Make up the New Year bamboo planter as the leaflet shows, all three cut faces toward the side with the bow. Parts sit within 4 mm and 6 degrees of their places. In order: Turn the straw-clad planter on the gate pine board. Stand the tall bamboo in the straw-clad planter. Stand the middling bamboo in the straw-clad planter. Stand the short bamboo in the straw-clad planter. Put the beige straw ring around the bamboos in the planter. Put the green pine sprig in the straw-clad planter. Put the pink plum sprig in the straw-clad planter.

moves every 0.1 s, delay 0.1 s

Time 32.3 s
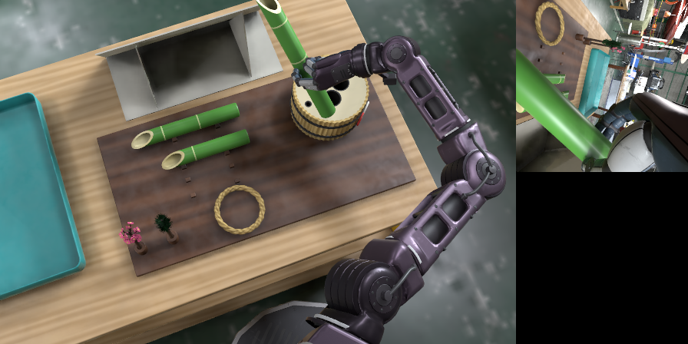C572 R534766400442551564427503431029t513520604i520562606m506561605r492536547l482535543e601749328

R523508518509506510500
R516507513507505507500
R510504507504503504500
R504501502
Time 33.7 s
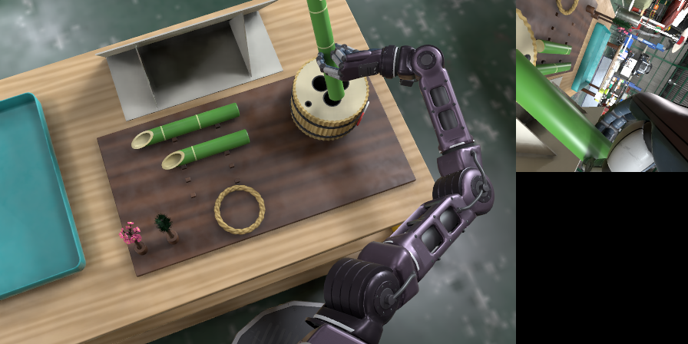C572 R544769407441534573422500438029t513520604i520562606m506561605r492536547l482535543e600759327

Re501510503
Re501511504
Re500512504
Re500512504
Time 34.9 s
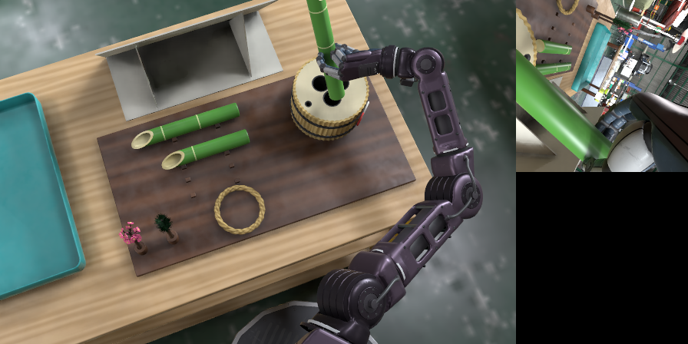C572 R543769407441534574422500438029t513520604i520562606m506561605r492536547l482536543e600774331

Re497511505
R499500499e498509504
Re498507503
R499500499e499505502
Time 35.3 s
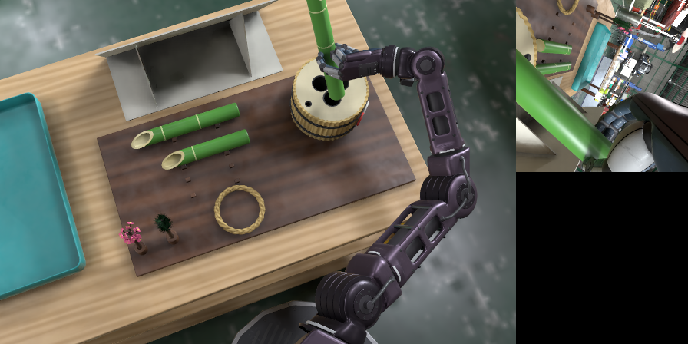C572 R543769407441534574422500438029t513520604i520562606m506561605r492536547l482536543e600778332

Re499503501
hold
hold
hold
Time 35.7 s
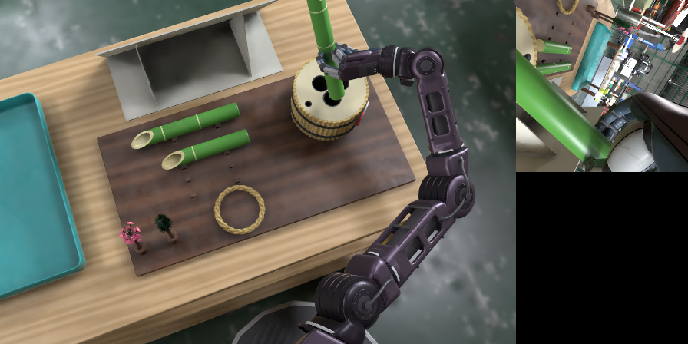C572 R543769407441534574422500438029t513520604i520562606m506561605r492536547l482536543e599779332

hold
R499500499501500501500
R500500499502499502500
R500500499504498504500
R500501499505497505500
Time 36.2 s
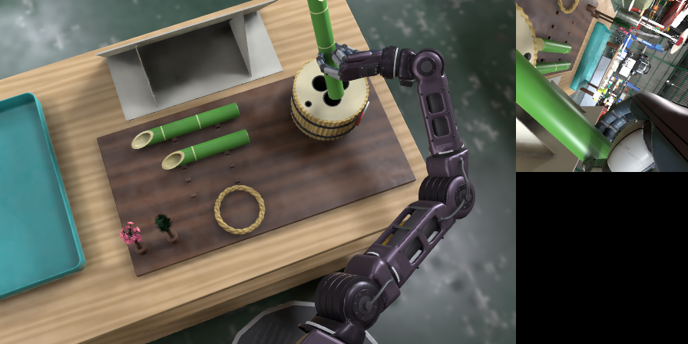C572 R544769407439529574423500436029t513520604i520562606m506561605r492536547l482536543e600780332

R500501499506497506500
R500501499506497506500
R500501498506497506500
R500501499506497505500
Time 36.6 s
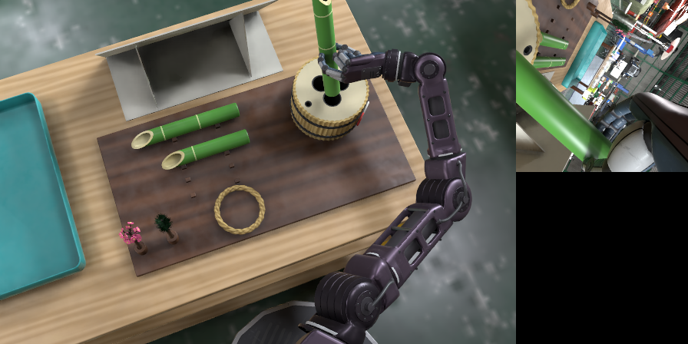C572 R544769407434519573425499433029t513520604i520562606m506561605r492536547l482536543e599784331

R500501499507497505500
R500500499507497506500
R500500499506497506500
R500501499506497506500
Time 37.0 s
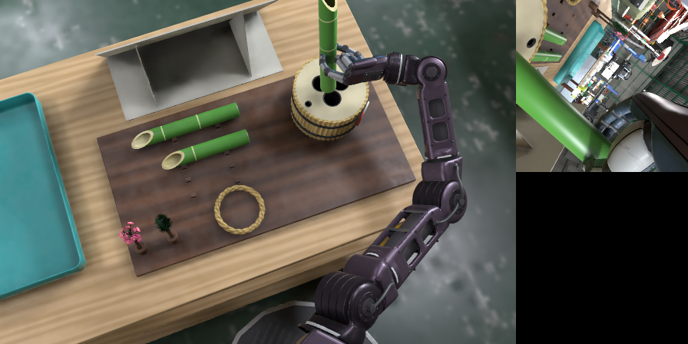C572 R544769407430506571429499430029t513520604i520562606m506561605r492536547l482536543e598787332

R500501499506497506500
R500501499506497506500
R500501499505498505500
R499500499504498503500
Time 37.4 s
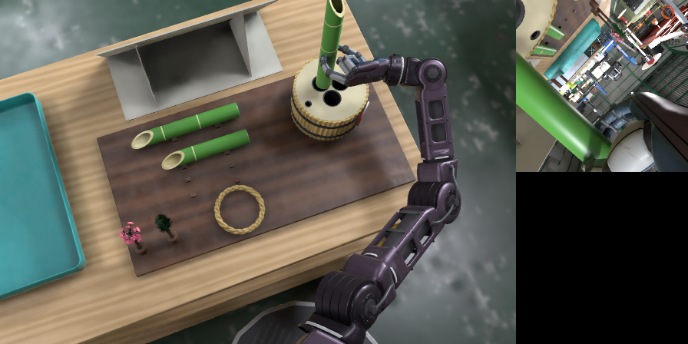C572 R544770407428496569431499427029t513520604i520562606m506561605r492536547l482536543e596790332

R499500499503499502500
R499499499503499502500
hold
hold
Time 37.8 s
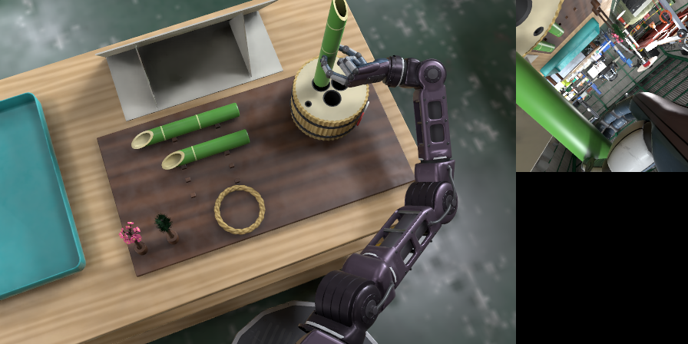C572 R545770407427491568432500427029t513520604i520562606m506561605r492536547l482536543e595791332

hold
R499501499
R499503500499499500500
R499504500499498500500
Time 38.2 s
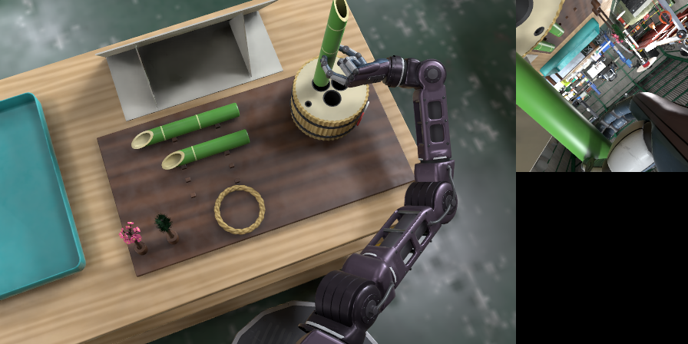C572 R545770407426492567433500426029t513520604i520562606m506561605r492536547l482536543e595791332

R499504500
R499504499500499499500
R499505499
R499506499
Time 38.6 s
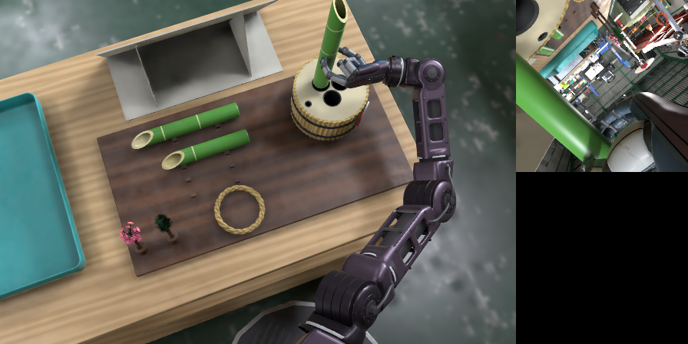C572 R544772407425492566434500425029t513520604i520562606m506561605r492536547l482536543e594791333

R499506499
R499505499
R499505499
R499504499
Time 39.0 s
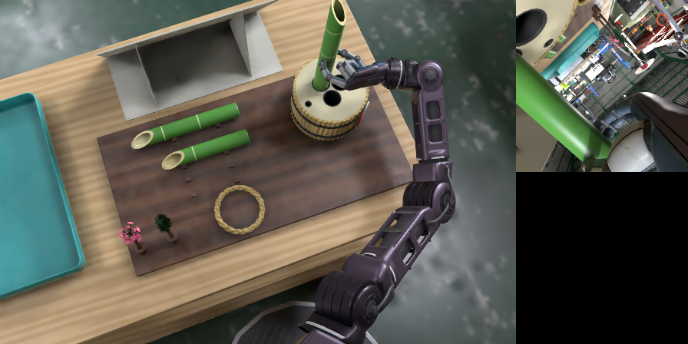C572 R545775407425493566434500425029t513520604i520562606m506561605r492536547l482536543e594792332

hold
hold
hold
R499506499
R499513499
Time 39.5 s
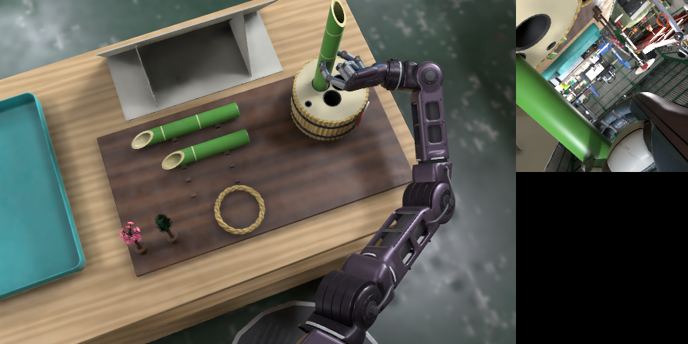C572 R545776407425493566434500425029t513520604i520562606m506561605r492536547l482536543e594793332

R499521499
R499524499
R499524499
R499520499
